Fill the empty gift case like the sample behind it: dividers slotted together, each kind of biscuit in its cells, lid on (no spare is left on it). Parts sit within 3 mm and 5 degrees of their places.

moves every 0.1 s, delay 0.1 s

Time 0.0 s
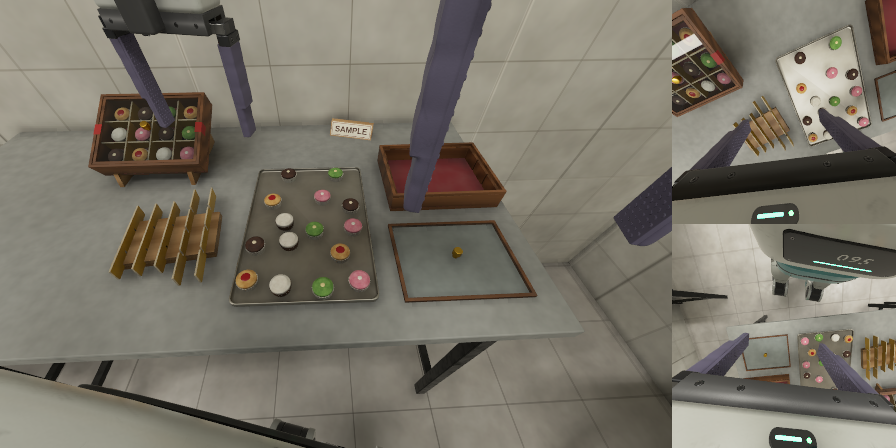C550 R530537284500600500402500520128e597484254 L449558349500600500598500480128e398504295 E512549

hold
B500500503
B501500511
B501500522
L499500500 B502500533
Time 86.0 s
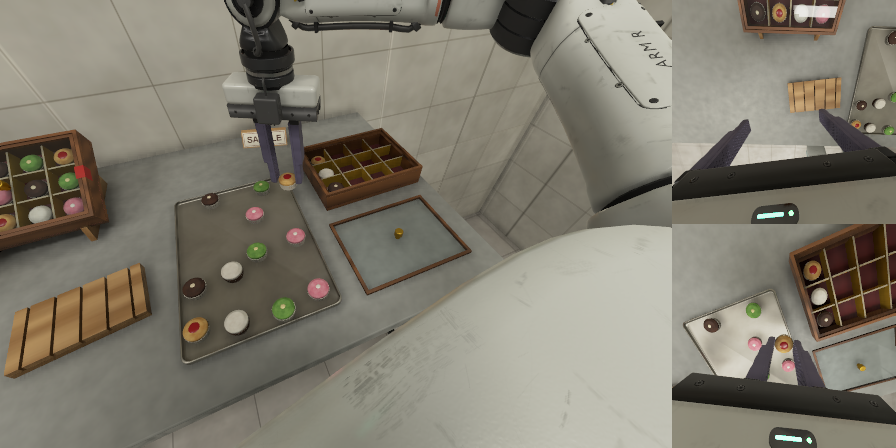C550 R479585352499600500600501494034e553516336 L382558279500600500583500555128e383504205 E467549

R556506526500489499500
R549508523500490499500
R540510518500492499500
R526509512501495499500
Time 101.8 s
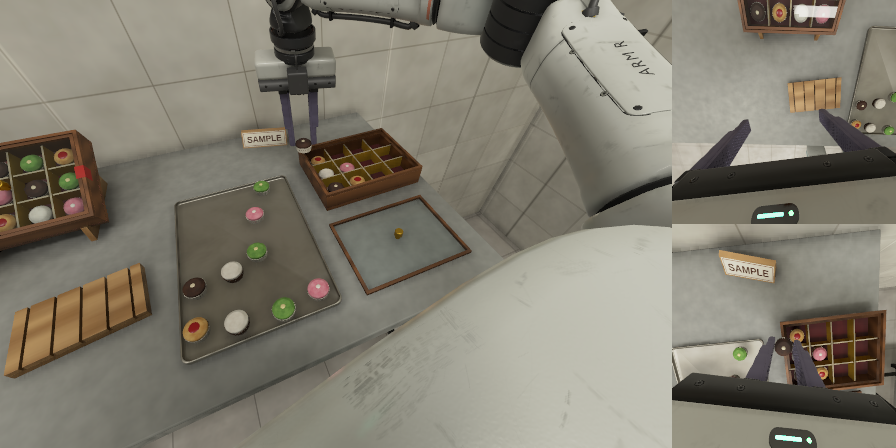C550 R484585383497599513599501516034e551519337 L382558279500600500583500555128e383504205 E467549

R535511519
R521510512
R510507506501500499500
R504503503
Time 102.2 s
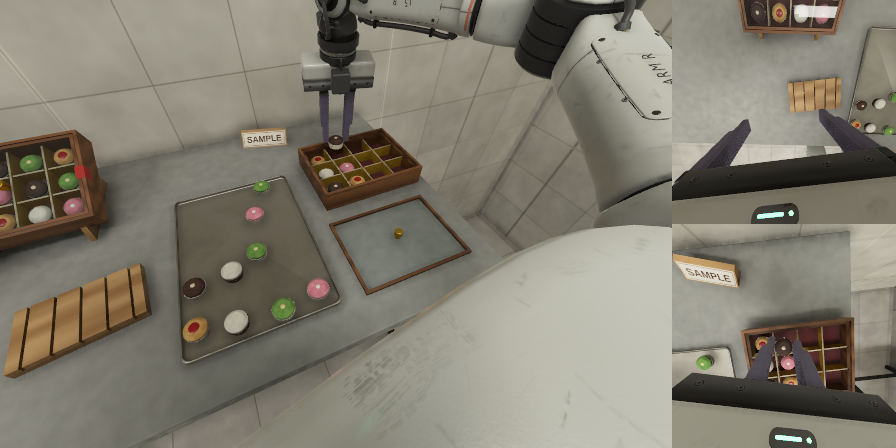C550 R499589391497599513599501516034e561522337 L382558279500600500583500555128e383504205 E467549

R501501501
hold
hold
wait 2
R500502500
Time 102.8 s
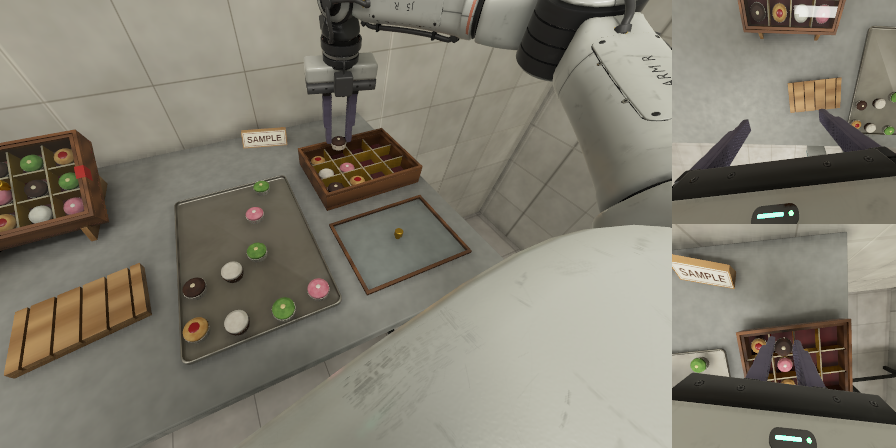C550 R500590392498599514599499516034e561523337 L382558279500600500583500555128e383504205 E467549

R499506500
R499511499
R499513499499499501500
R500511500
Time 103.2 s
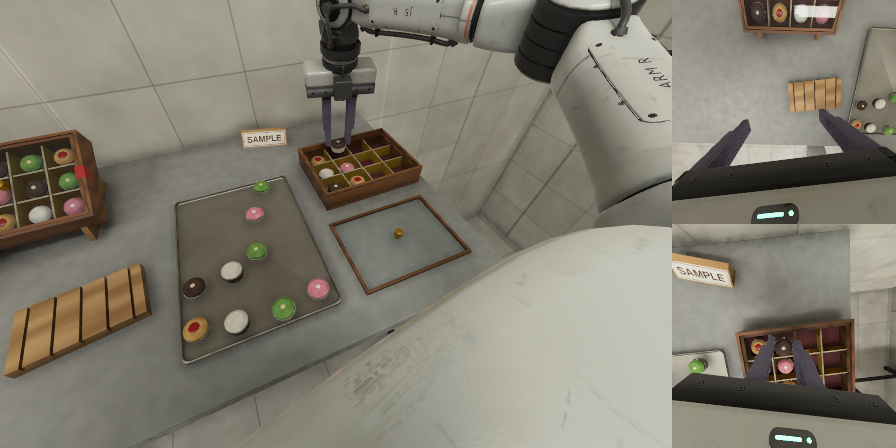C550 R500593392498599514599500516034e561524338 L382558279500600500583500555128e383504205 E467549

R500507500500500501510
R500504500500500500503
hold
hold
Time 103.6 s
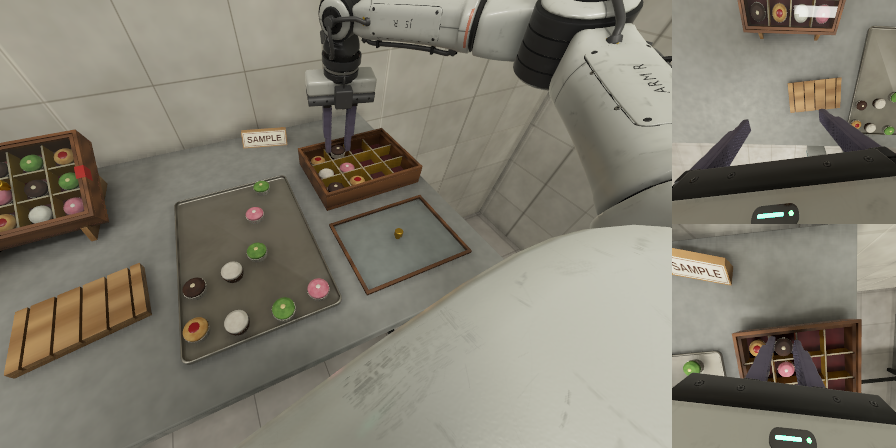C550 R500596392497599513599501517034e562525338 L382558279500600500583500555128e383504205 E467549

hold
R500500500500500500497
hold
hold
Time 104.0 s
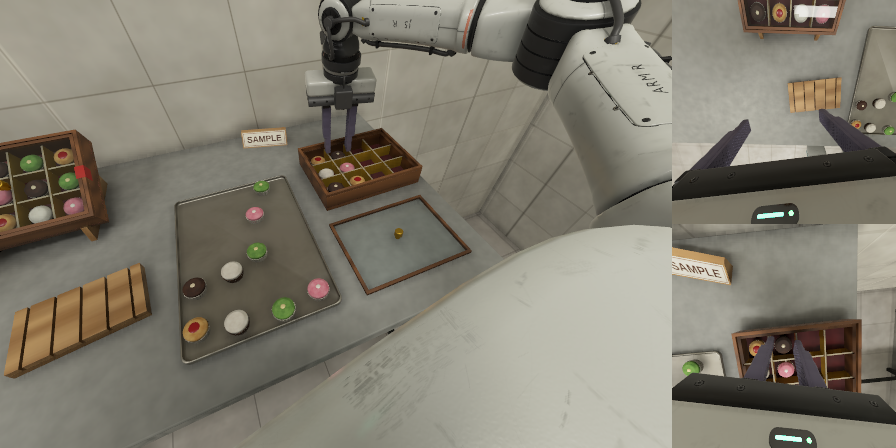C550 R500596392497599513599501517037e561525338 L382558279500600500583500555128e383504205 E467549

hold
R500500500500500500497
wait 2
R499496498
R498491495500500500510
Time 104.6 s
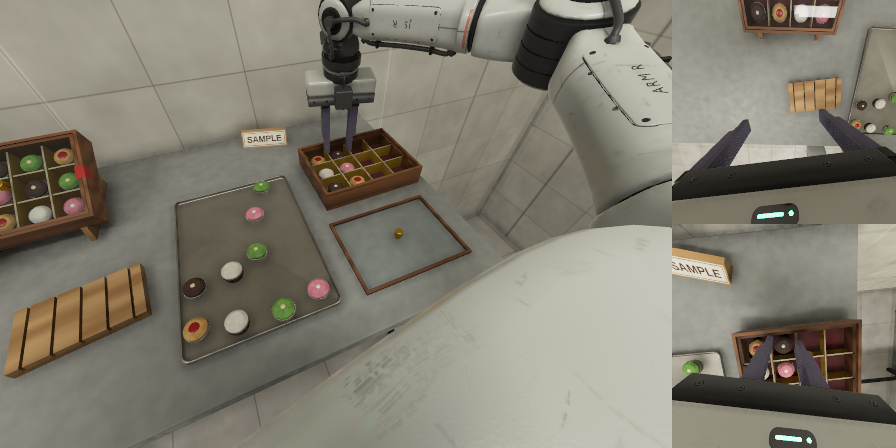C550 R500596392497599513599501517041e561525338 L382558279500600500583500555128e383504205 E467549

R493486486500500500504
R486484475499500500500
R478487462498500499500e495488498
R473491451497500499500e492487498
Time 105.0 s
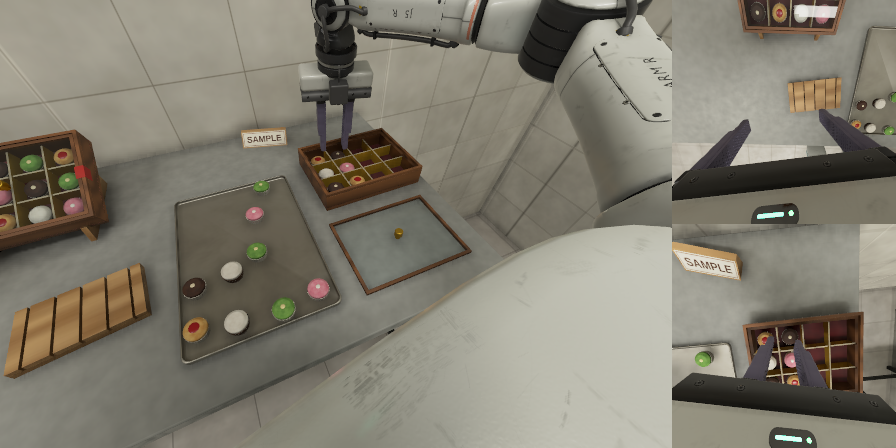C550 R496591386497599513599501517038e562523337 L382558279500600500583500555128e383504205 E467549

R470494446497500499500
R470497445497500500500
R469500444497500500500
R469501444497500500500
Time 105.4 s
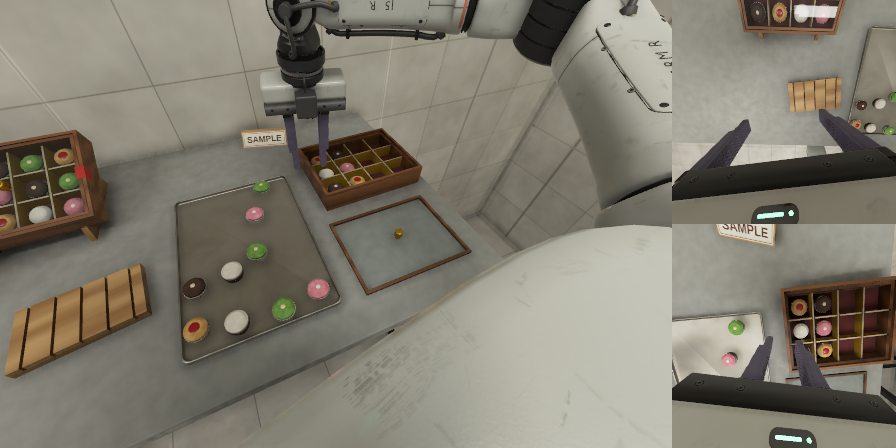C550 R484588363498600510599500517042e557518337 L382558279500600500583500555128e383504205 E467549

R469502444496500499500
R470503445e469492496
R470506445497500500500
R470507445497500500500
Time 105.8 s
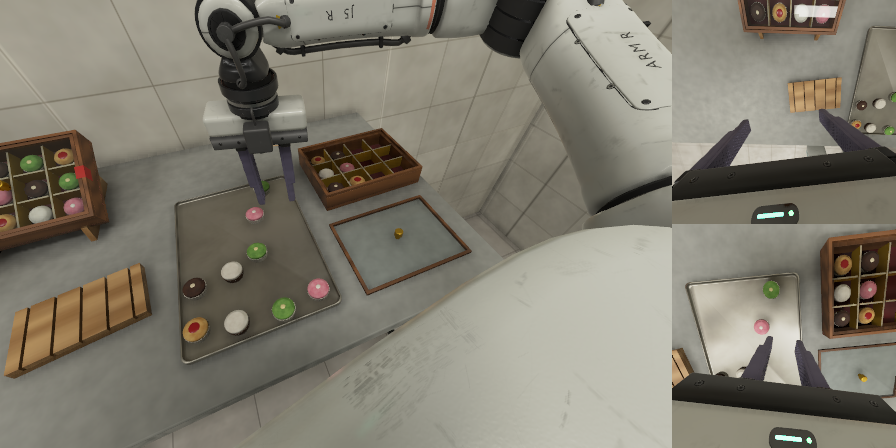C550 R470589338499600506599500517042e546515336 L382558279500600500583500555128e383504205 E467549

R471507448496500500500
R475507455
R482506468498500500500
R489504481
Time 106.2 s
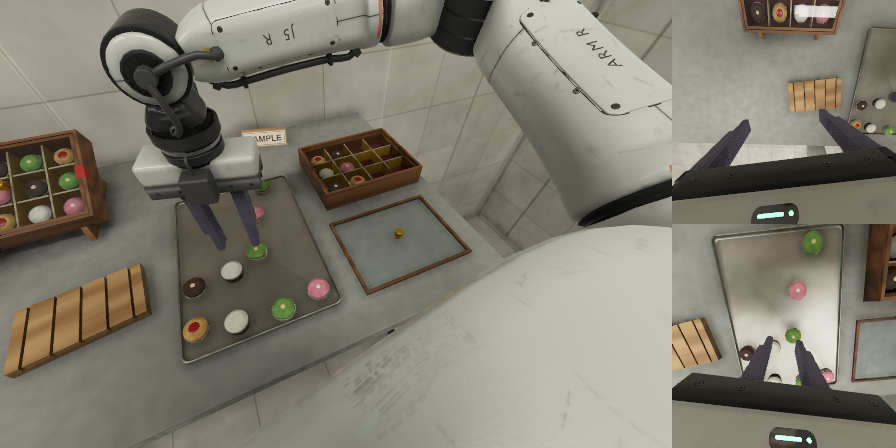C550 R458592316500600502599500516042e531515333 L382558279500600500583500555128e383504205 E467549

R495502492
hold
R500500500
hold
hold
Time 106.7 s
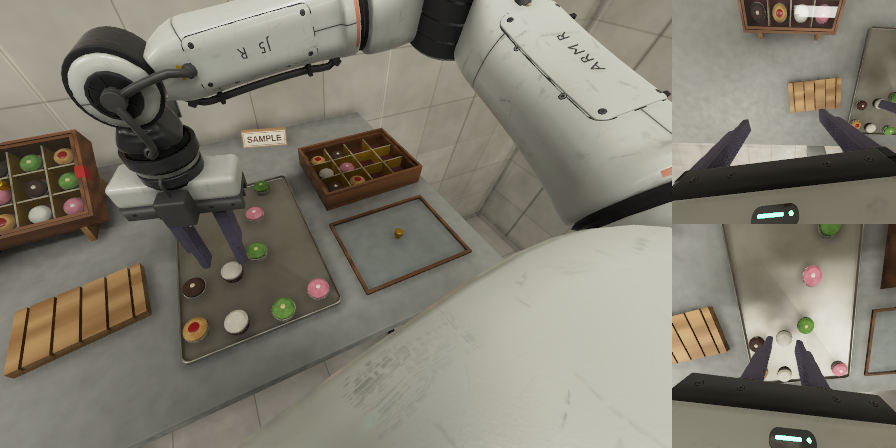C550 R455593311500600501599500516042e527515331 L382558279500600500583500555128e383504205 E467549

R500504500499500500500
R500508500
R501513500
R501517499500500500497
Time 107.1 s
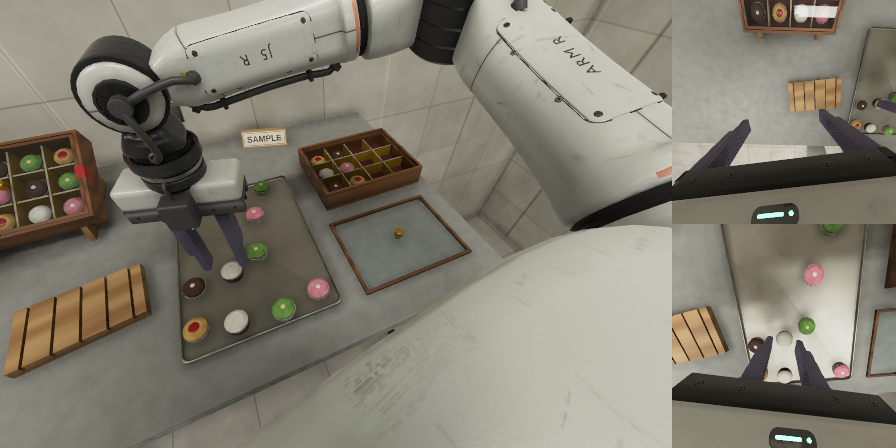C550 R455595311500600500599500516042e527516332 L382558279500600500583500555128e383504205 E467549

R500515499
R500510500
R500505500
R500502500499500500497
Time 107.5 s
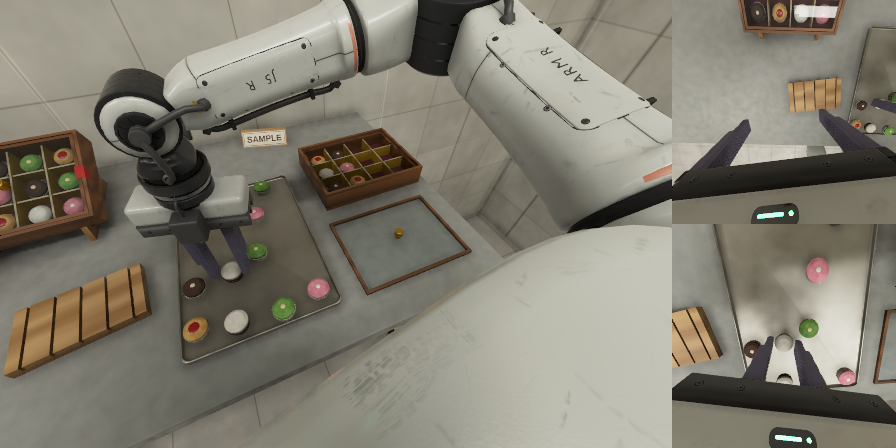C550 R456601311500600500599500516039e526519332 L382558279500600500583500555128e383504205 E467549

R500500500
R500499500500500500497
hold
R500500500
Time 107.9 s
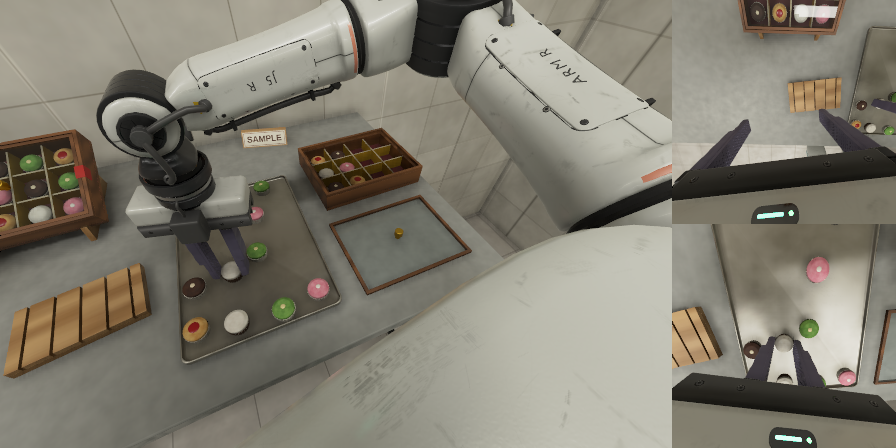C550 R456601311500600499599500516034e526520332 L382558279500600500583500555128e383504205 E467549

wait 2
R500494500
R501487501
R508480508
R518476516
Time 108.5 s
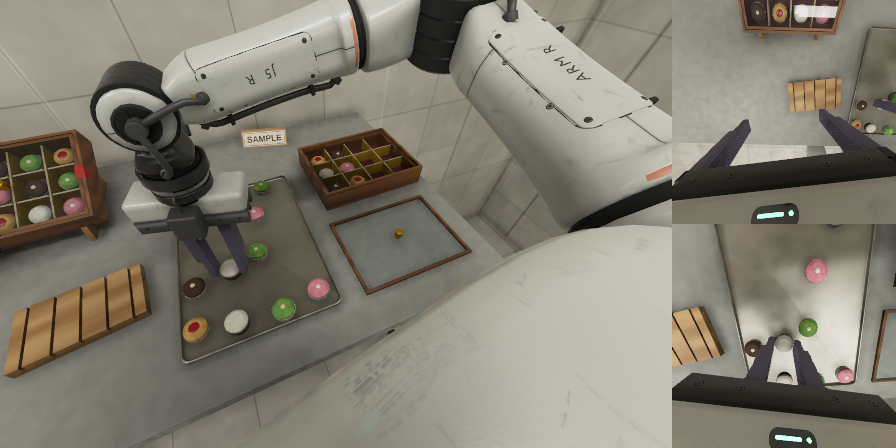C550 R456598311500600499599500516034e527518332 L382558279500600500583500555128e383504205 E467549

R530477527
R540482536e547492507
R546486542
R549488544
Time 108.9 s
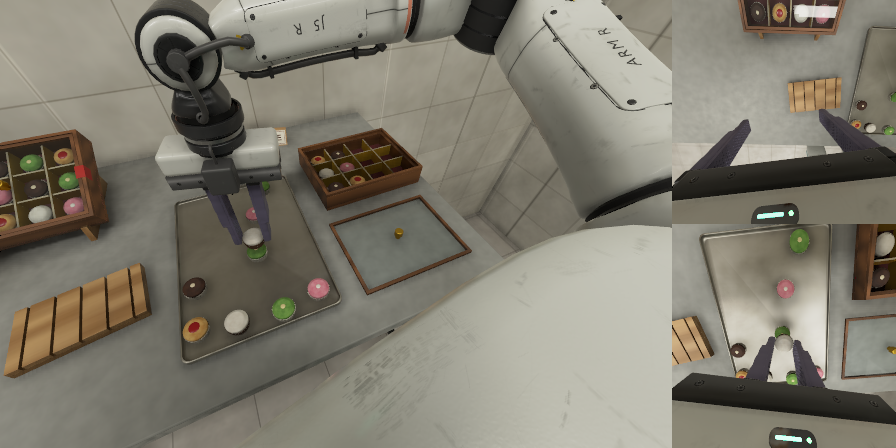C550 R468589322500600499599500516034e542514335 L382558279500600500583500555128e383504205 E467549

R549492545
R549495545
R549498545
R550500545
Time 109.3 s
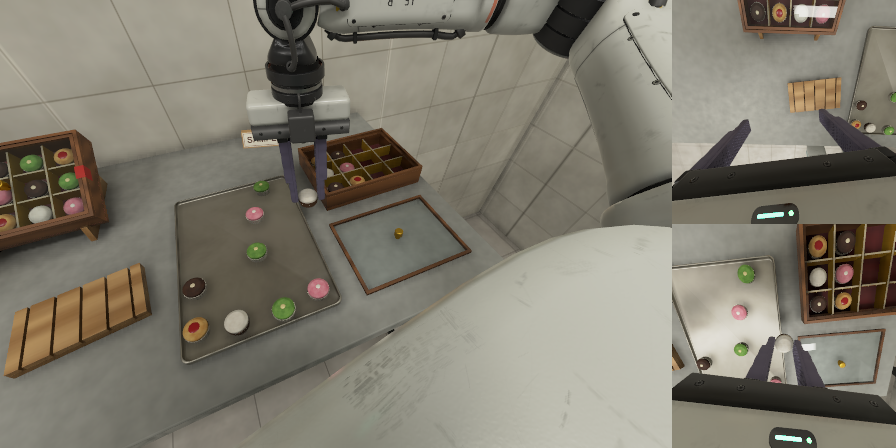C550 R489585342499600499599501517034e565517335 L382558279500600500583500555128e383504205 E467549

R550503545e535509492
R548506545e528507492
R543508540
R537510533
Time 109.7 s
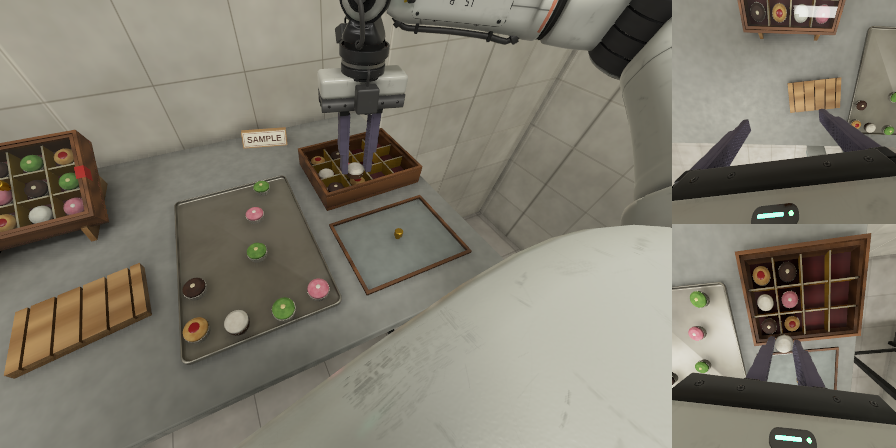C550 R511586361499600499599501516034e580521332 L382558279500600500583500555128e383504205 E467549

R524510522
R512507512
R505504505
R501501501501500500500
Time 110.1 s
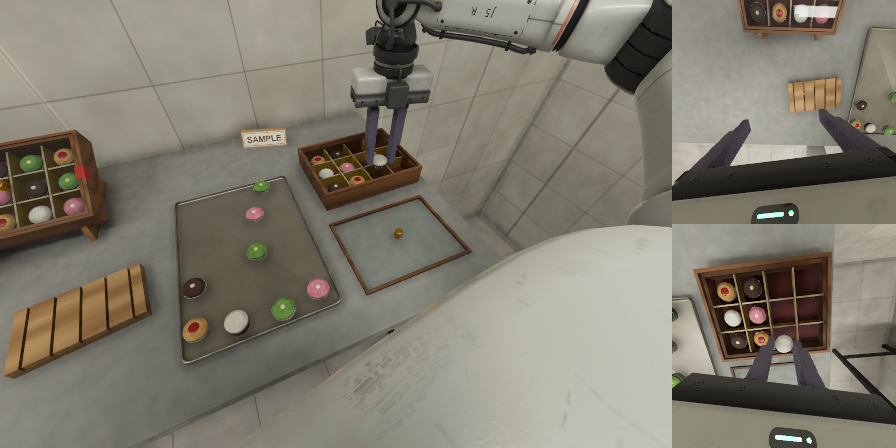C550 R522590372500600499599500516034e585525331 L382558279500600500583500555128e383504205 E467549

hold
hold
hold
hold
hold
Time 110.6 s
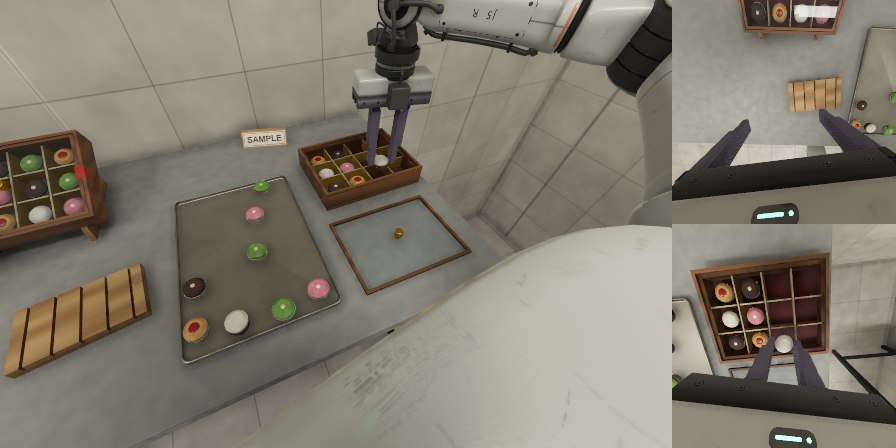C550 R523591372500600500599500516034e585525331 L382558279500600500583500555128e383504205 E467549

hold
R499500500
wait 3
R500503500
R500506500
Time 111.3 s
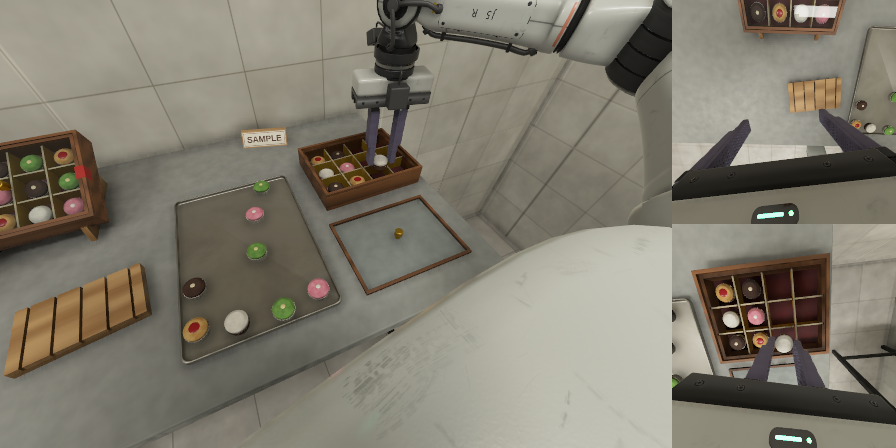C550 R522591372500600500599500516034e585525331 L382558279500600500583500555128e383504205 E467549

R500510500500501500500
R500513500
R500512500
R500508500500500500503
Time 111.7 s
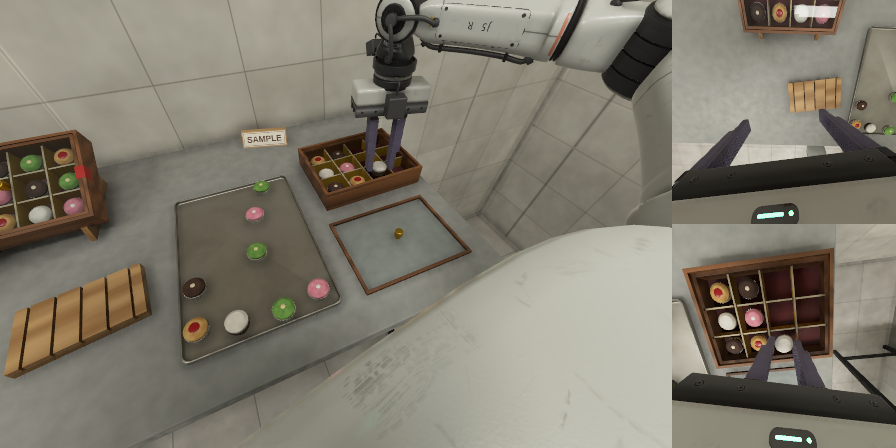C550 R522595372500600500599500516034e585526331 L382558279500600500583500555128e383504205 E467549

R500504500
hold
hold
hold
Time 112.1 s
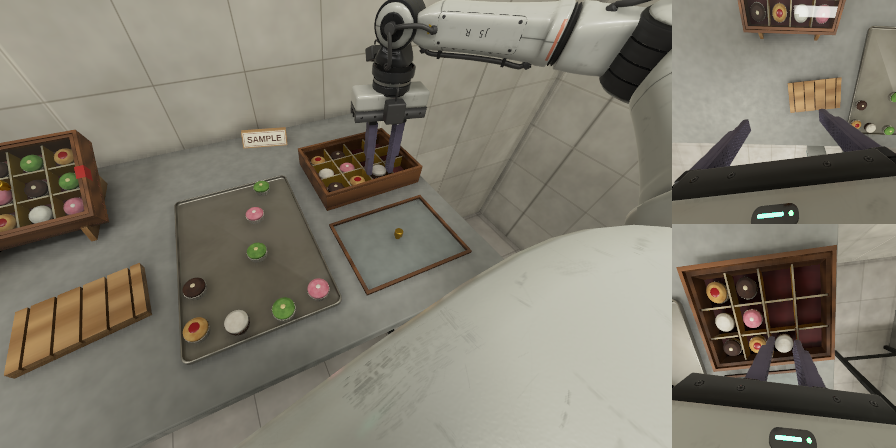C550 R522597372500600500599500516037e585527331 L382558279500600500583500555128e383504205 E467549

hold
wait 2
R499496499
R497491497500500500504
R488486490
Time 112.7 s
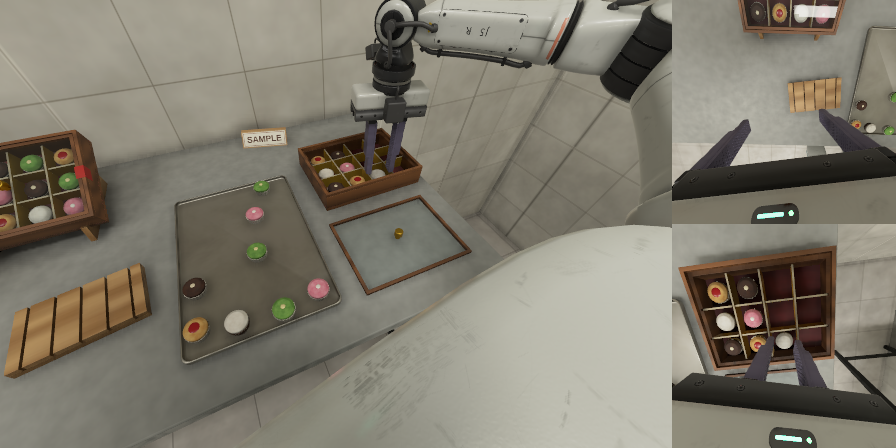C550 R522596372500600500599500516037e585527331 L382558279500600500583500555128e383504205 E467549

R478485481
R467487472e485488504
R459491464e478487506
R454494460e470488508
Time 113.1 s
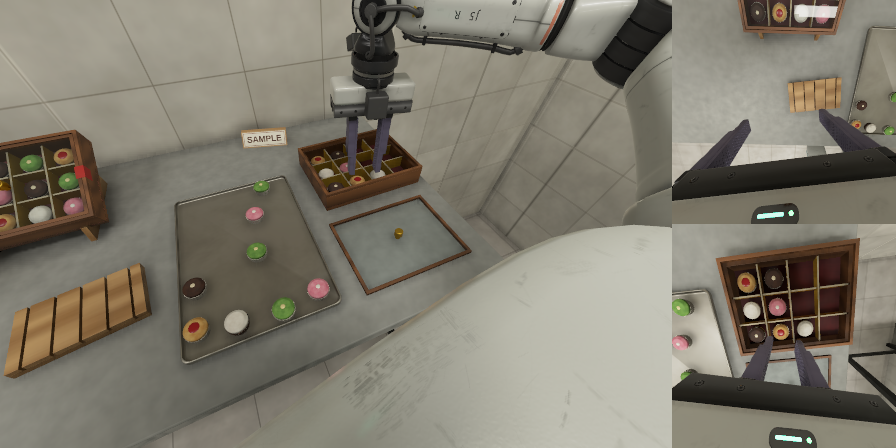C550 R511590362500600500599500516041e581523332 L382558279500600500583500555128e383504205 E467549

R452496459500500500500
R452497459
R452499459
R452501459
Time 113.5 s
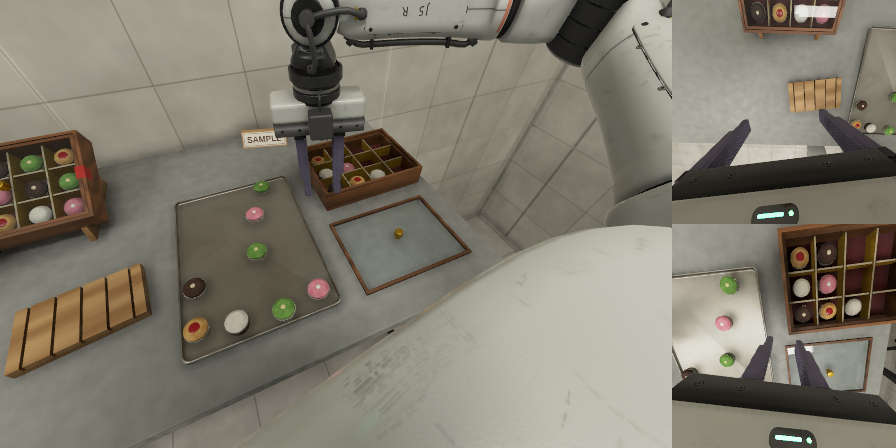C550 R490588344501600501599499516041e567519336 L382558279500600500583500555128e383504205 E467549

R452502459e453491500
R453503459
R452503459
R452505459
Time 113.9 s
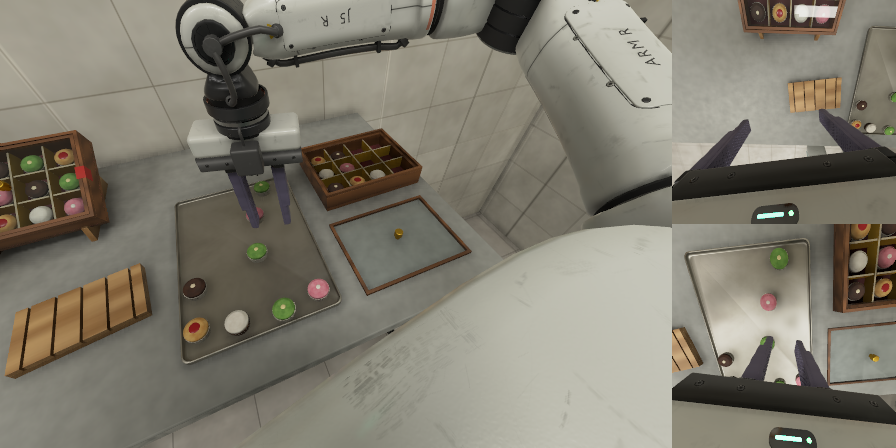C550 R469590326501600500599499516041e546515336 L382558279500600500583500555128e383504205 E467549

R453506460
R457507463
R461506467
R472505476
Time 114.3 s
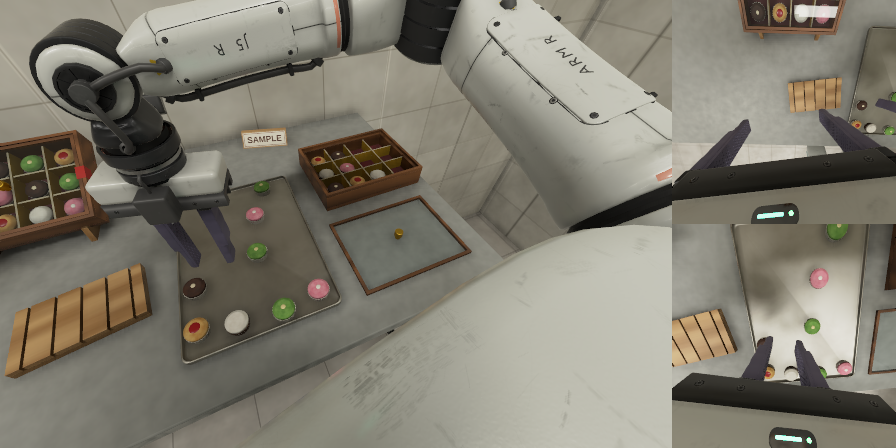C550 R449592309501600500599499516041e523516330 L382558279500600500583500555128e383504205 E467549

R483503486
R493501494
hold
R500500500
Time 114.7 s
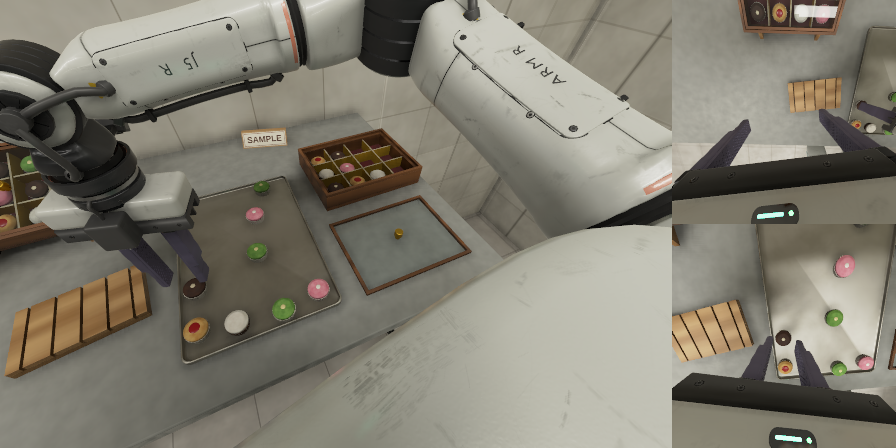C550 R443593303500600500599500516041e514517326 L382558279500600500583500555128e383504205 E467549

hold
hold
R500504501
R500508500
R500514500
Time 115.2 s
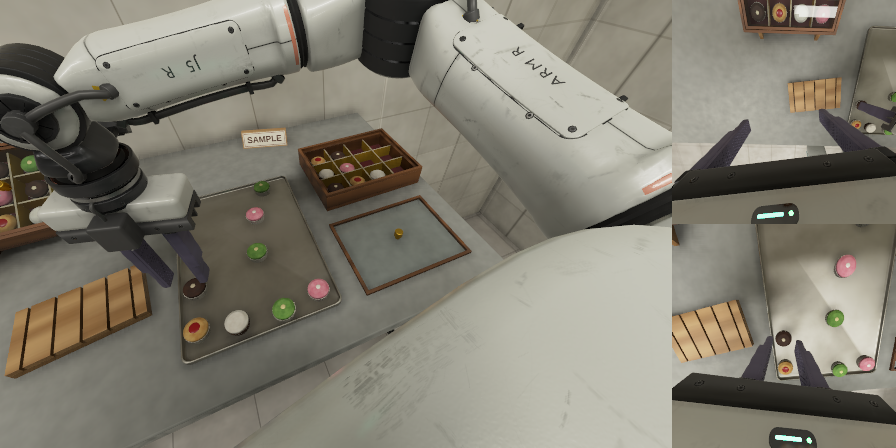C550 R443594303500600500599500516041e514517326 L382558279500600500583500555128e383504205 E467549

R499518500500500500497
R500515500
R500510500
R500505500
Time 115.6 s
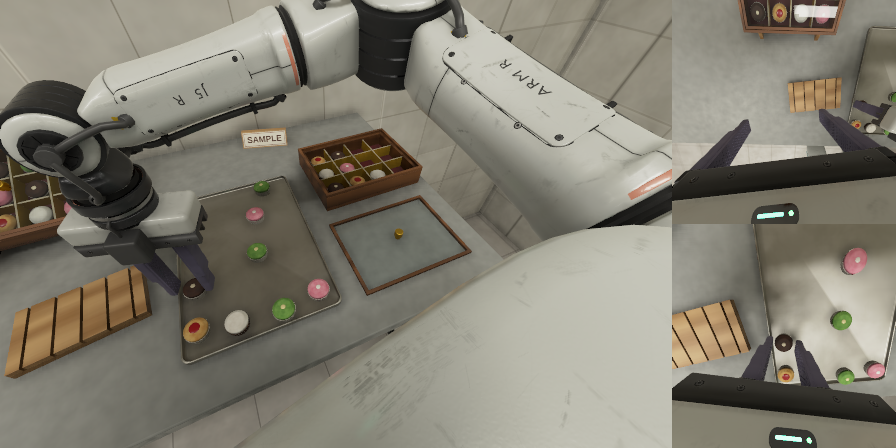C550 R443601303500600500599500516040e513520326 L382558279500600500583500555128e383504205 E467549

R500502500500500500497
hold
R500500500500500500497
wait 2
R500499500500500500496
R500499500500500500509
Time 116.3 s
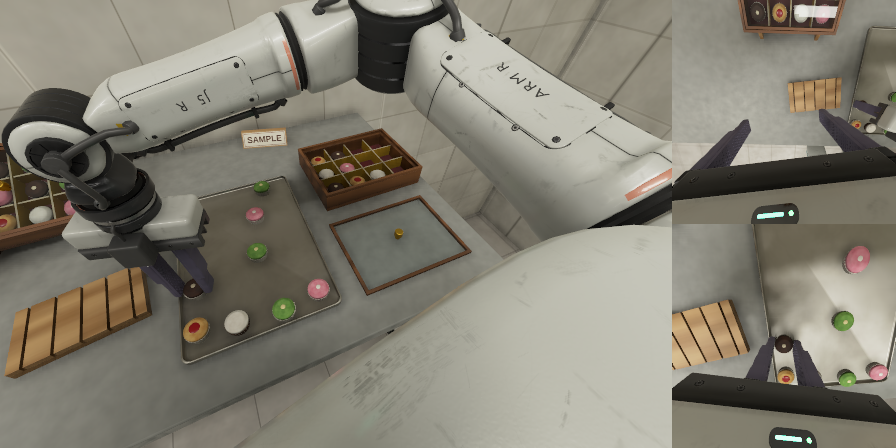C550 R443602303500600500599500516034e513521326 L382558279500600500583500555128e383504205 E467549

hold
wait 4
R500495500
R501489501
R506482507
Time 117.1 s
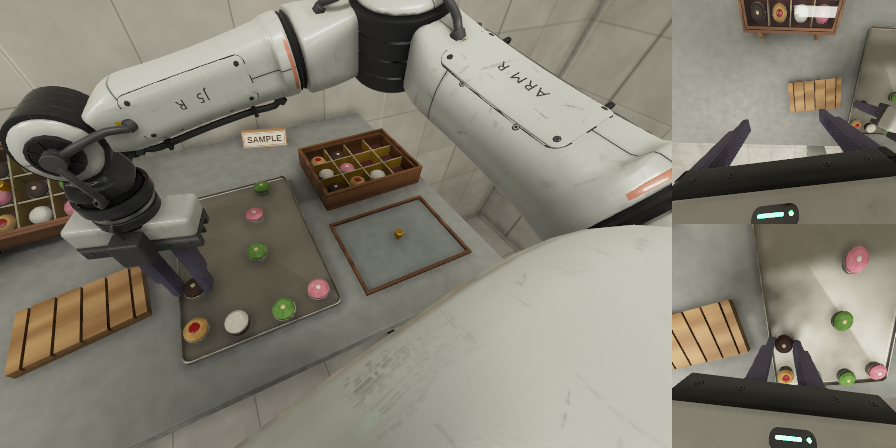C550 R443601303500600500599500516034e513520326 L382558279500600500583500555128e383504205 E467549

R513479514
R523479525e528487510
R532483534
R538486541
